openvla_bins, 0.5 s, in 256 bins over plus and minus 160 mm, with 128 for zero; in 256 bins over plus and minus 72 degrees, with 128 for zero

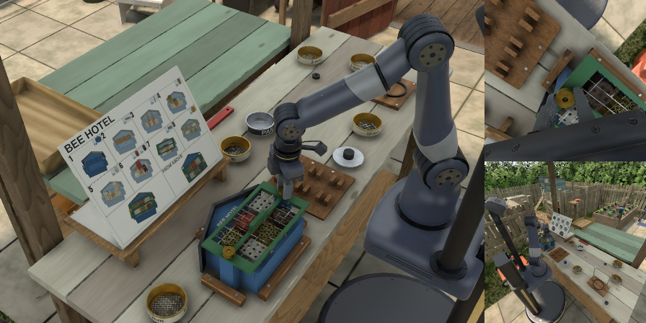R 109 73 1402, 0 74 67, 34 63 -70, 29. Base. Camera 1139, 0 -74 -67

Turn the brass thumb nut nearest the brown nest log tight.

128 128 128 128 52 59 102 128 128 128
